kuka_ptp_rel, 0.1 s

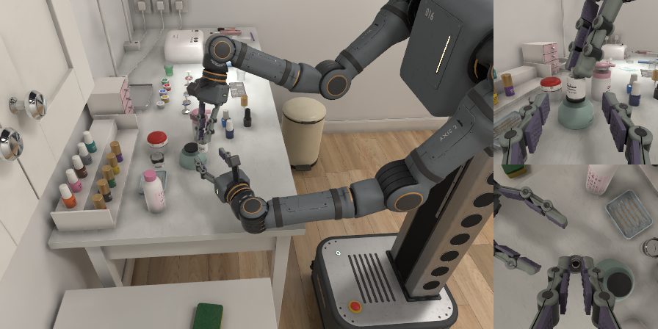R joints 41 -10 74 10 -99 -46, 645 -66 155, 23 33 -92, 82 -57 0, 12. L joints 23 -3 58 92 -64 80, 628 -11 117, 43 -90 0, -90 -43 0, 60. Torso joints 687. Camera 594 742 746, -6 -75 -66, -100 8 1

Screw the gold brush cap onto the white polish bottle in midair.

R: PTP_REL {A1 -0.01, A2 -0.04, A3 0.03, A4 -0.05, A5 -0.01, A6 0.00}
R: GRIP(8.5)
L: PTP_REL {A1 1.14, A2 -0.85, A3 -1.79, A4 -0.25, A5 0.56, A6 -0.77}
L: GRIP(48.3)
